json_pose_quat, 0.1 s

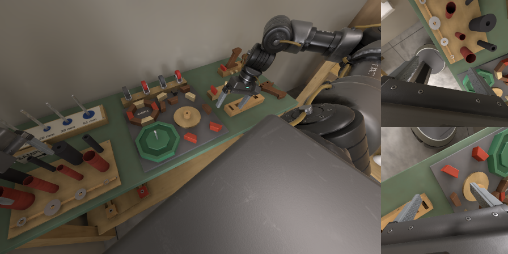R 345 -464 992, 8 34 -94, 38 86 34, 110. L 440 179 1110, 0 0 -100, 61 -80 0, 110. Camera 106 -47 1464, 45 -37 -82, -64 -77 0
{"right": {"position": [0.345, -0.464, 0.992], "rotation": [0.004, 0.197, 0.965, 0.175], "gripper": 0.110}, "left": {"position": [0.440, 0.179, 1.110], "rotation": [0.000, -0.947, -0.320, -0.002], "gripper": 0.110}}

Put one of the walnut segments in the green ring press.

{"right": {"position": [0.363, -0.444, 0.978], "rotation": [-0.007, 0.179, 0.967, 0.181]}}
